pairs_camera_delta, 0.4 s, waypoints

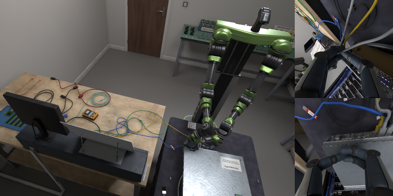R 328 396 1307, -12 86 49, 98 18 -9, 0, tips 0 -2 126, 12 0 126, -12 2 129. L 442 383 1360, -91 41 10, 41 91 -3, 0, tips 0 3 144, 12 -6 146, -12 -6 146. Base. Camera 2107, 8 -70 -70

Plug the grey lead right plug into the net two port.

R: position x=+1 y=+4 z=+6 rotation rx=+0.2 ry=+0.1 rz=+0.0 thumb thumb_x=+0 thumb_y=+5 thumb_z=-3 index index_x=+0 index_y=-3 index_z=+1 middle middle_x=+0 middle_y=-4 middle_z=-3 | L: position x=-1 y=+3 z=-8 rotation rx=-0.2 ry=-0.5 rz=-0.1 thumb thumb_x=+0 thumb_y=-18 thumb_z=-11 index index_x=+0 index_y=+17 index_z=-8 middle middle_x=+0 middle_y=+19 middle_z=-8 | base forward=+0 left=+0 turn_left=+0.0
